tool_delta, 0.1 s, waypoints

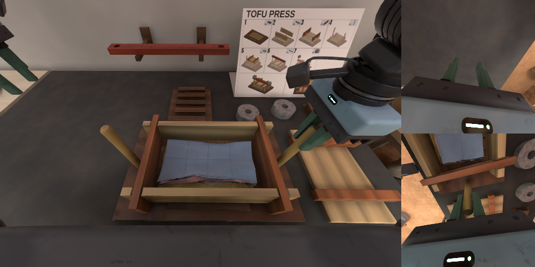R 214 241 153, 0 100 -1, 1 1 100, 19. L -417 194 281, 1 100 -1, -2 -1 -100, 40. Base. Head 0 55. Camera 406, 0 82 57, 100 0 0

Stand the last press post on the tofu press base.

R500500500500500500527 L501499501498500500500 B500500500 E497499
